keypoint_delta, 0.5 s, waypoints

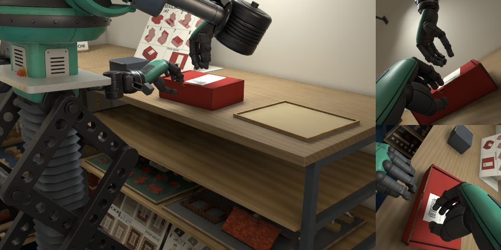R 40 255 1315, 8 99 -11, -56 13 82, 21, tips 15 29 124, 21 66 126, 4 65 125, -13 66 122, -27 67 109. L -38 310 1283, 55 61 56, -42 79 -44, 23, tips 15 -28 125, 21 -66 125, 4 -66 125, -13 -67 122, -28 -69 109. Base. Camera 1205, 0 32 95, 100 1 0

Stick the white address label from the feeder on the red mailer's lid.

R608438438488504486486500541t500485500i500513499m500514500r500514500l500514500 L421424551490519490511480512t500515500i500486500m500486500r500486500l501488500 B500500500
